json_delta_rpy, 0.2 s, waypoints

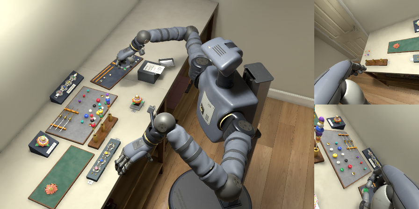R 410 -480 190, 3 -1 -100, 99 -15 4, 3, tips 18 33 106, 19 58 108, 6 44 64, -10 41 58, -22 41 52. L 531 300 374, 0 0 -100, -100 0 0, 96, tips 15 12 123, 21 -106 124, 4 -106 125, -13 -107 122, -28 -104 102. Base. Camera 676 1073 1420, -20 -69 -69, -96 27 1

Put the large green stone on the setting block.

{"right": {"position": {"x": 17.9, "y": 48.1, "z": 10.5}, "rotation": {"roll": 0.0, "pitch": 0.0, "yaw": -2.2}, "grip": 0.00, "thumb": {"thumb_x": 0.7, "thumb_y": 2.4, "thumb_z": -1.5}, "index": {"index_x": 0.6, "index_y": -3.6, "index_z": -1.8}, "middle": {"middle_x": 0.0, "middle_y": 0.1, "middle_z": 0.0}, "ring": {"ring_x": 0.3, "ring_y": -0.2, "ring_z": 0.3}, "little": {"little_x": 0.6, "little_y": -0.4, "little_z": 0.2}}, "left": {"position": {"x": 0.3, "y": 0.3, "z": -0.4}}, "base": {"forward": -0.3, "left": 0.0, "turn_left": 0.0}}
